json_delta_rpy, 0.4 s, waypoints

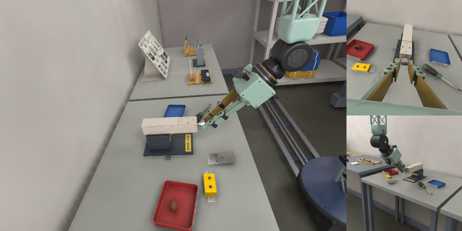R 830 129 112, 70 0 -71, 0 -100 0, 30. Camera 882 706 570, 11 -80 -58, -99 -6 -11

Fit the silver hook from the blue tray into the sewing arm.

{"arm": {"position": {"x": 11.3, "y": -0.1, "z": -0.4}, "rotation": {"roll": 0.0, "pitch": -0.1, "yaw": -0.1}, "grip": 0.14}}
